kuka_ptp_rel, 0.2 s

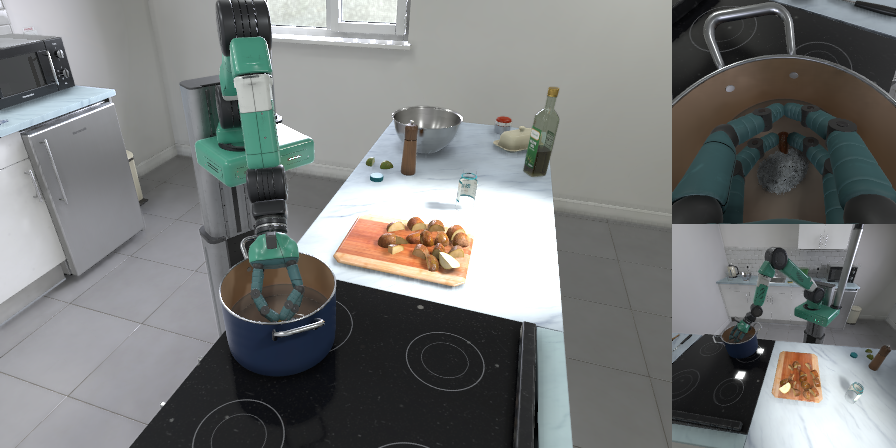R joints 21 47 111 13 -24 84, 643 -248 99, 63 -34 -70, -48 -88 -1, 0, tips 18 -6 146, 18 7 146, -18 11 147, -18 -13 147. Torso joints 924. Camera 1218 -558 678, -68 52 -51, 61 79 -1

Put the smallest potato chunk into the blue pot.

PTP_REL {A1 0.00, A2 -0.03, A3 0.05, A4 -0.02, A5 -0.03, A6 0.02}
GRIP(0.4)
SET_thumb({thumb_x 0.0, thumb_y -4.6, thumb_z 0.7})
SET_index({index_x 0.0, index_y 4.3, index_z 0.6})
SET_middle({middle_x 0.0, middle_y 4.2, middle_z 0.2})
SET_ring({ring_x 0.0, ring_y -3.0, ring_z 0.1})
